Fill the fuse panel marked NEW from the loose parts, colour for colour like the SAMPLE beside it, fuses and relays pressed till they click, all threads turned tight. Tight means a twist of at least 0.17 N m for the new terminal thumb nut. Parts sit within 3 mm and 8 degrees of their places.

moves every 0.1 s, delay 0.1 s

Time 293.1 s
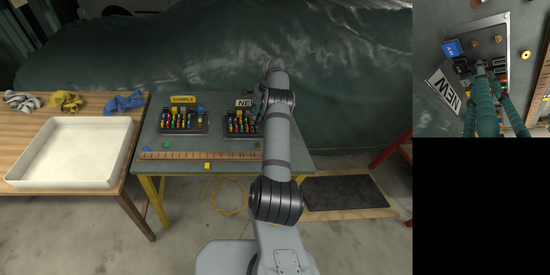C549 R564671434496599511549512413034e555594368 E500549

hold
hold
R500501501
hold
hold
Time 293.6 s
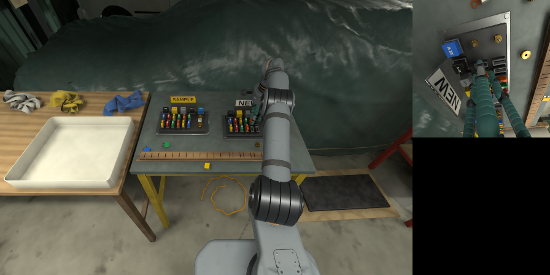C549 R564671434496599511549512413034e555594368 E500549

hold
R500500500
hold
hold
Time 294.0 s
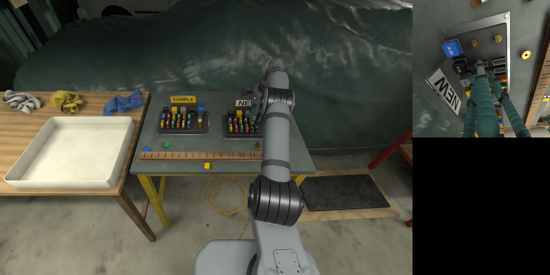C549 R564671434497599512549512413034e555594368 E500549

hold
R500500500500500500510
R500500500500500500507
hold
hold
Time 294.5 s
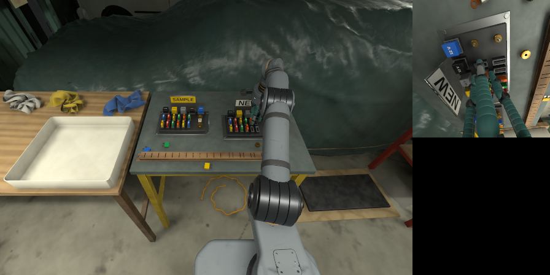C549 R564671434497599511549512413040e554594368 E500549

R500499500
R500493501
R499487501500499500500
R495485499500495500500
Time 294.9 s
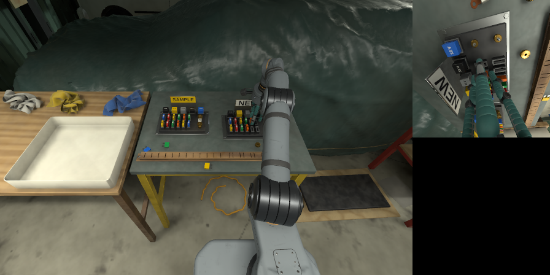C549 R564670434497599511549512413041e555594368 E500549

R487487495500489501500
R472493491500478501500
R459497488501466501503
R449500485502459502500
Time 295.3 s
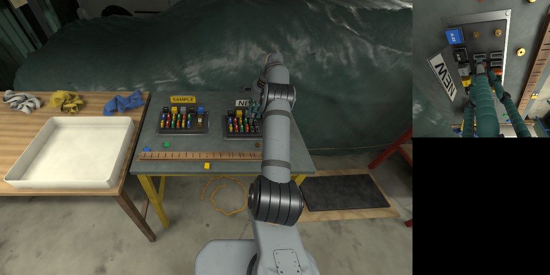C549 R558665432494599511563513424041e552588366 E500549

R447500483503456503500
R446500483505454503500
R445500483506454503500
R444500483507454503500
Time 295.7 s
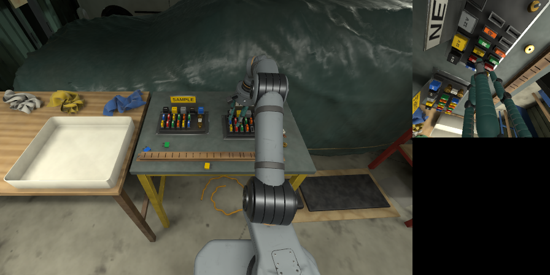C549 R536665426485598509596517478044e542577362 E500549

R446500484507455503500
R446500484508455504500
R446500483510455505500
R445500483511455505500
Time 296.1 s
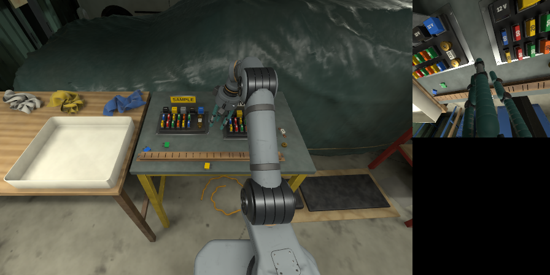C549 R512665419475597507587519545044e533572359 E500549

R446500483512456505500
R445500484513456505500
R446500484514457505500
R446500484516457506500
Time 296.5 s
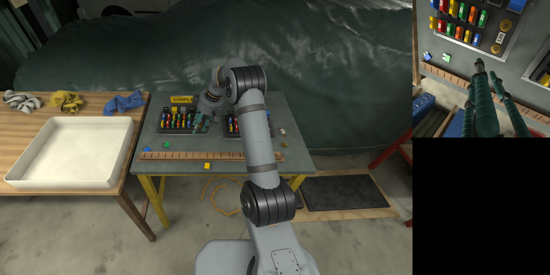C549 R488665412466594505539510591044e524570357 E500549

R446503484516458506500
R449511485516461506500
R454520488515467505500
R468523492510478504500
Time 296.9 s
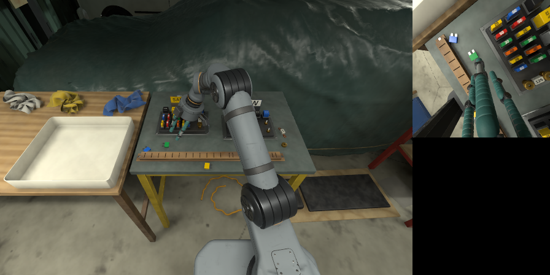C549 R465667406457590502478487597044e515573356 E500549

R481520496506488503500
R494511500
hold
hold
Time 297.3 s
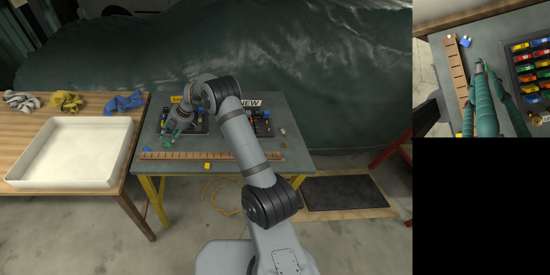C549 R455675403453588502458476588044e510578357 E500549

R500500500500500500500
hold
hold
hold
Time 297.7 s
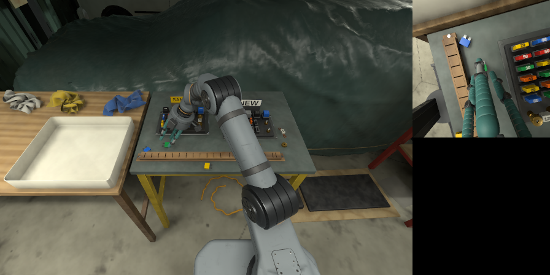C549 R455675403453588502458476588044e510578357 E500549

R499502501
R497504501
R495508501
R494511501
R494510501
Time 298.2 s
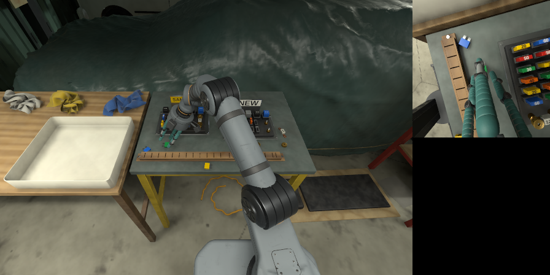C549 R454677404453588502458476588044e509580358 E500549

R496507501
R498505500
R500503500500500500500
hold
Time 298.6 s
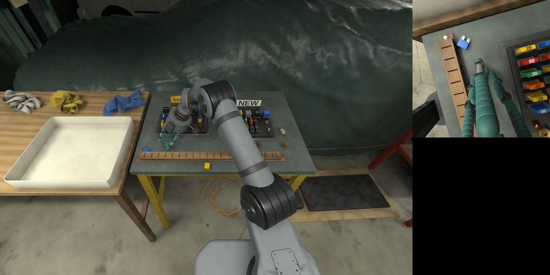C549 R452680404453588502459476588044e508583358 E500549

R500501500
R500501500500500500489
hold
hold
hold
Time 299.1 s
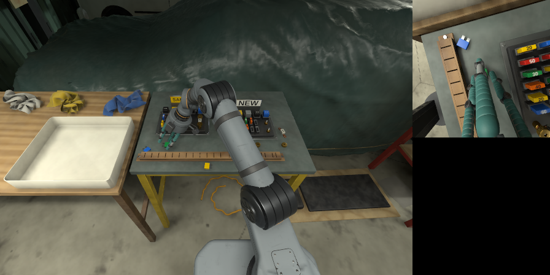C549 R452681404453588502458476588041e508583359 E500549

hold
hold
R500491500
R501482499499502499500
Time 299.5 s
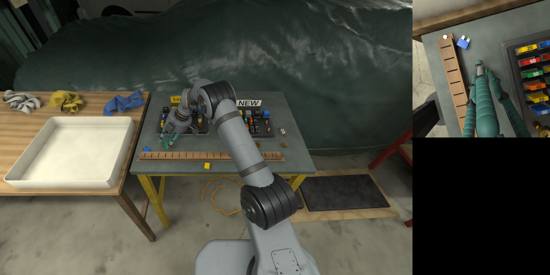C549 R452681404453588501458477588035e508583359 E500549

R503475494496508497500
R506475488492515495500
R509484482489524492500
R513494478486531489500
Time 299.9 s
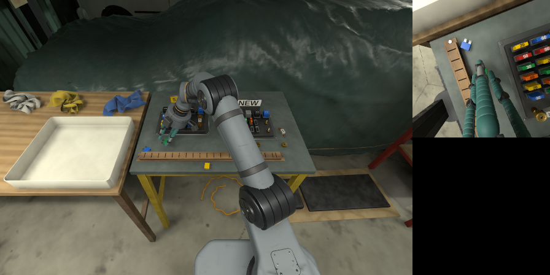C549 R454671401456590502468483593035e508575355 E500549

R514499475486535488500
R515500475487537487500e482483481
R515500474489538486500
R514500473490539486500
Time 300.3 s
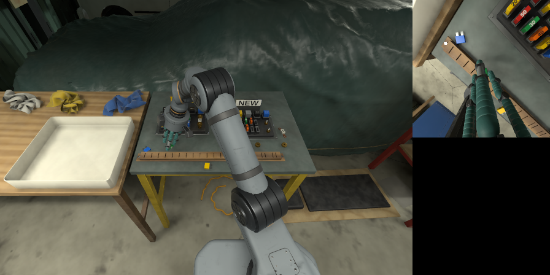C549 R459670392471596501516504599035e503567347 E500549

R515501474493539486500
R516502475494538487500
R513506477496534488500
R511511481498528490500
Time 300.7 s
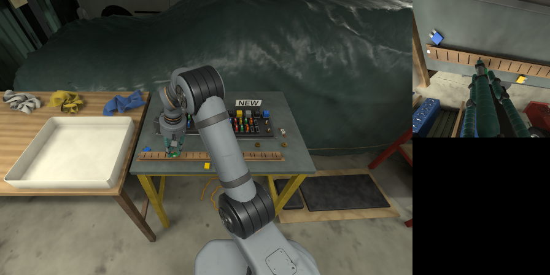C549 R465670381490599501568507573035e496562339 E500549

R507512488499518493500
R504509494500509496500
R501505498500504498500
hold
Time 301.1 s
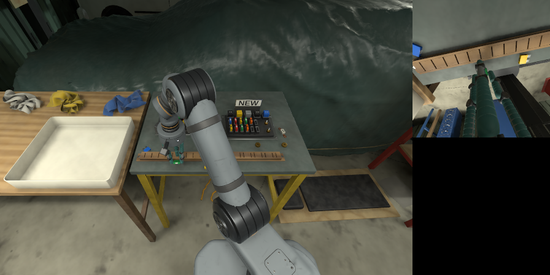C549 R469674375500600500586500550035e492562337 E500549

hold
R500500500
hold
hold
R500504502500499500500
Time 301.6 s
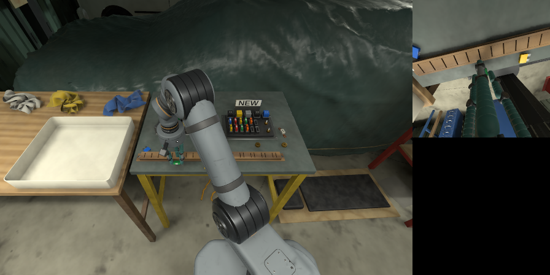C549 R469675375500600500587500549035e491563337 E500549

R501507505
R501505506
R500501507500500501500
R500496508
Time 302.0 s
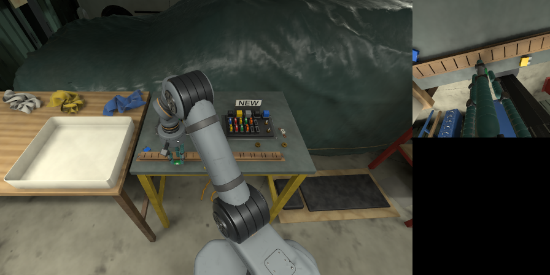C549 R469677377500600500587500550035e491564338 E500549

R500494508
R500493511501500500497
R500495512
R500497513
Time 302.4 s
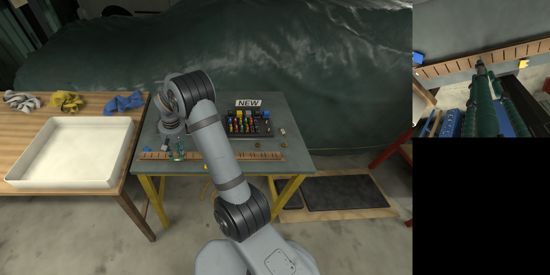C549 R469674380500600500587500550035e492565340 E500549

R500498513500500500490
R500499509500500500490
R500499505501500500490
R500499502
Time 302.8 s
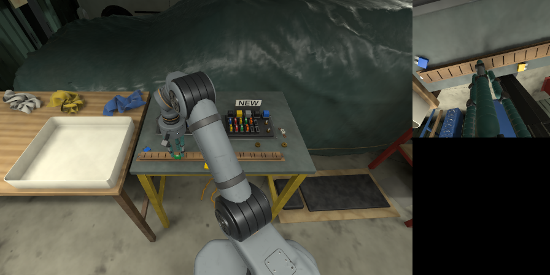C549 R469674384500600499587501550034e493567342 E500549

R500498502
R500490501
R501479501
R505467502501502500500
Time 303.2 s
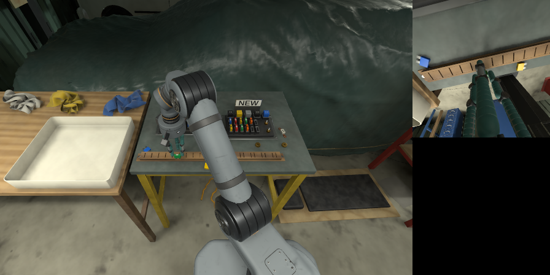C549 R469671384500600500587500550034e493566341 E500549

R512462505500506500500
R527472512500512500500
R541486520500518500500
R551496526501522500500
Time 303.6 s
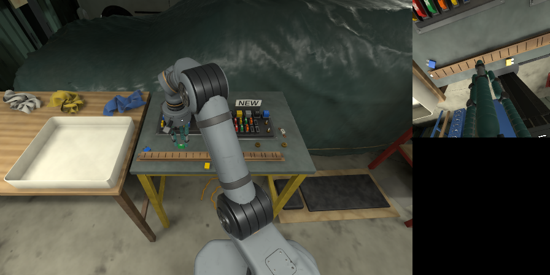C549 R477658388500600501592500539034e499560339 E500549

R555500528501524500500
R556500528502525500500
R556500528502526500500
R557500529502526501500
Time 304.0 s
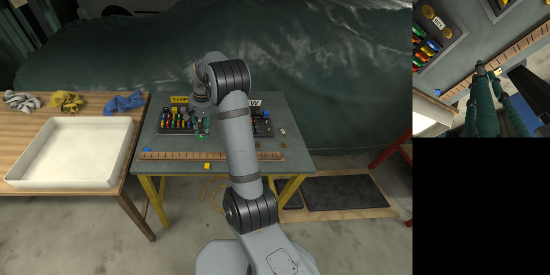C549 R500657399500600503600500503034e512560344 E500549

R557501529502525501500
R557501529502525501500
R556500529502525501500
R556500529502525501500
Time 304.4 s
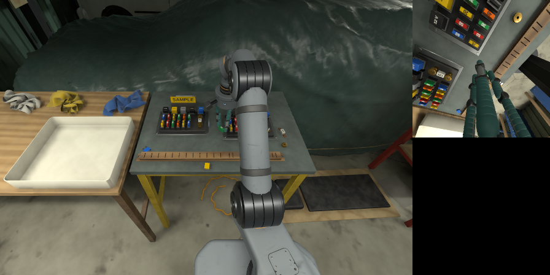C549 R525657411499600505594502465034e526564351 E500549

R556500528503525501500
R556501529503525501500
R556501529502525501500
R554503528502523502500
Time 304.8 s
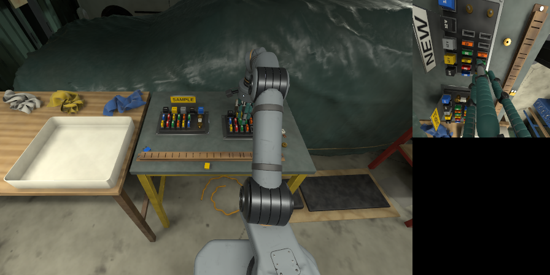C549 R550657423500600507574505433034e541572359 E500549

R549506527503521502500
R538512521502517501500
R525517515502511501500
R512516510502506500500
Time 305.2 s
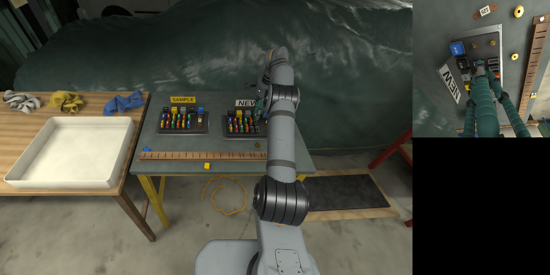C549 R568661432499600509552508415034e556590367 E500549

R503511505501502500500
R499505502
hold
hold
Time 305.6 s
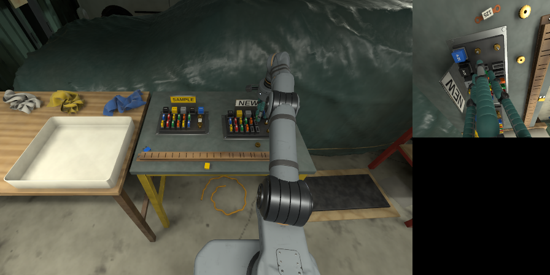C549 R571666434500599510549509413034e560597369 E500549

hold
hold
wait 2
R500501499
R500502498500499502500
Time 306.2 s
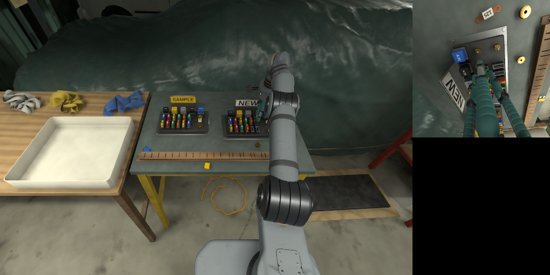C549 R571666434500599510549509413034e559597369 E500549

R500503497
R502503498500499502500
R500503500
R500505501
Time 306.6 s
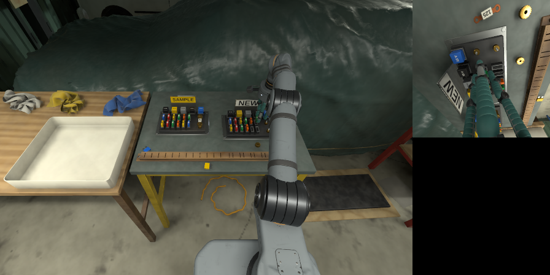C549 R571667433497599510550510414034e560595368 E500549

R500504500
R501502500
R501501500
R499501500
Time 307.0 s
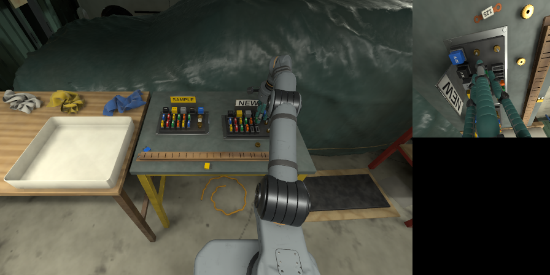C549 R571668433497599510550511414034e560596368 E500549

R498502500
R500502501
R500503501
R500505500
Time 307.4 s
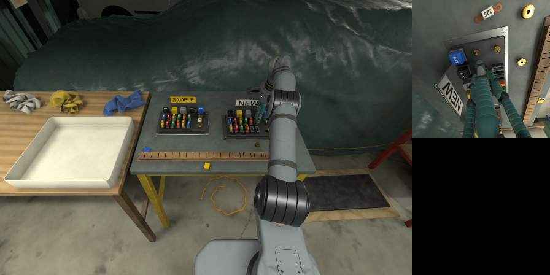C549 R571669433497599510550510414034e560596368 E500549

R499507500
R499508500
R499509501
R499510501500500500500
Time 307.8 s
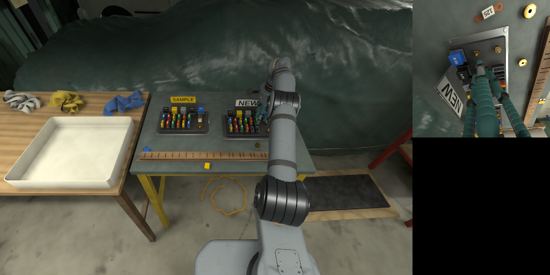C549 R571670434497599511550511414034e560597369 E500549

R499512501
R499515502
R499517502
R499519502
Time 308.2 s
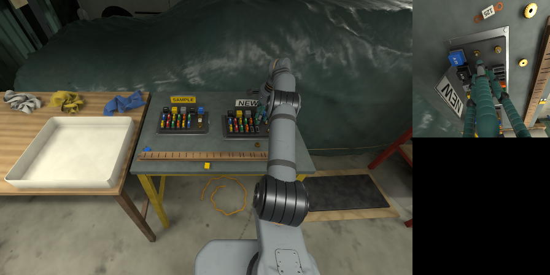C548 R571670434496599512550512414034e560597369 E500549

R499521502
R500503503499500500500
R499501501
hold
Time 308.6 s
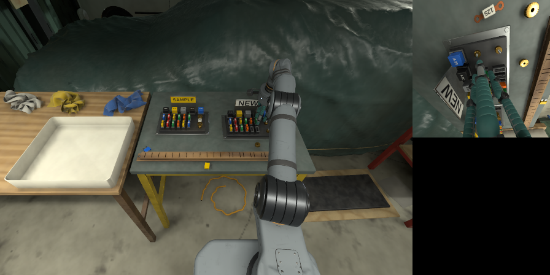C549 R571671434496599511549512414034e561597369 E500549

R499501501501500499500
hold
R500501501
R500501500
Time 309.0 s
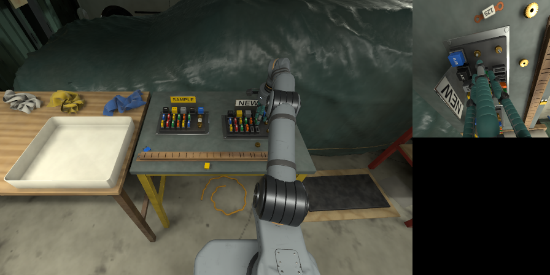C549 R571671434497599511550511414034e560596368 E500549

R499503500
R499504500499500500500
R499506500
R499508500
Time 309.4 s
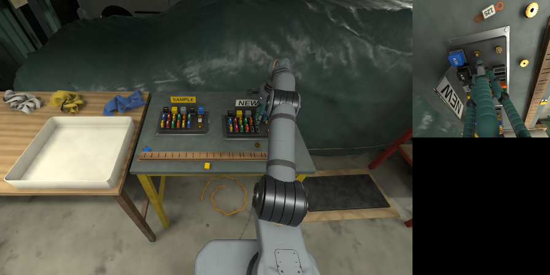C549 R571671434497599511550511414034e560597369 E500549

R499510500
R499511500
R499512501
R499514501
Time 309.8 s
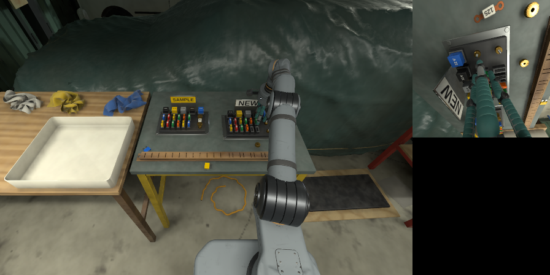C549 R571671434497599512550512414034e560597369 E500549

R499516501
R499518501
hold
R499519501
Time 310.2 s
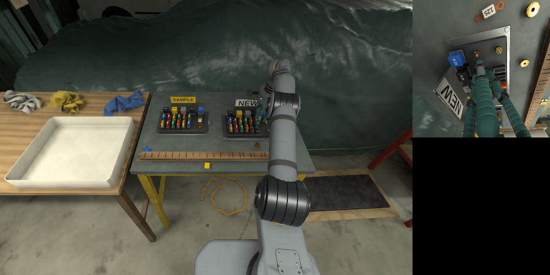C548 R571671435496599512549512414034e561598370 E500549

R500503503500500500500
hold
hold
hold
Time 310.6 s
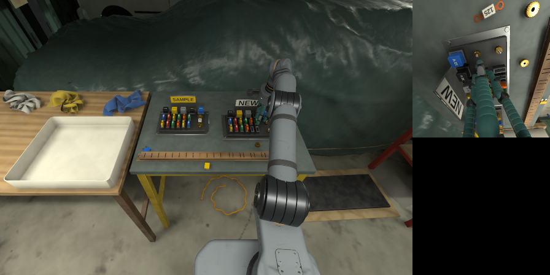C549 R571671434496599511549512414034e561597368 E500549

hold
R500503503500500500500
R500501501
hold
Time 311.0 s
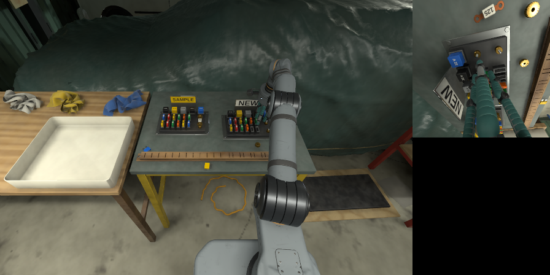C549 R571671434496599511549512414034e561598369 E500549

hold
hold
R500500500
hold
